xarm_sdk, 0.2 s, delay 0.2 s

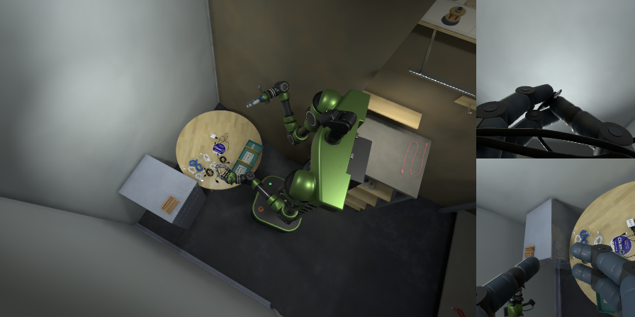R 494 -297 680, 70 46 -55, -1 -76 -65, 30, tips 0 -24 145, 12 23 146, -12 23 146. L 548 128 499, 95 -18 24, 24 95 -20, 0, tips 0 3 145, 12 -11 148, -12 -1 146. Base. Camera 243 548 1984, 13 -34 -93, -93 -38 1
right.set_servo_cartesian([493.8, -297.4, 679.5, -130.0, -31.3, -32.7])
right.set_gripper_position(203)
right.move_thumb(0.0, -24.0, 145.1)
right.move_index(11.5, 23.3, 146.3)
right.move_middle(-11.5, 23.2, 146.2)
left.set_servo_cartesian([547.9, 128.0, 498.5, -39.9, 71.5, -52.3])
left.set_gripper_position(0)
left.move_thumb(0.0, 2.9, 144.9)
left.move_index(11.5, -10.9, 148.0)
left.move_middle(-11.5, -1.2, 145.7)
base.move(0.0, 0.0, 0.0)

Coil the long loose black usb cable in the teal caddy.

right.set_servo_cartesian([493.7, -298.2, 634.1, -130.0, -31.3, -32.8])
right.move_thumb(0.0, -24.4, 145.4)
right.move_index(11.5, 23.4, 146.3)
right.move_middle(-11.5, 23.3, 146.1)
left.set_servo_cartesian([547.7, 127.5, 452.8, -39.9, 71.4, -52.4])
left.move_thumb(0.0, -2.4, 142.5)
left.move_index(11.5, -1.7, 144.0)
left.move_middle(-11.5, 2.5, 143.8)
base.move(0.2, -0.1, 0.0)
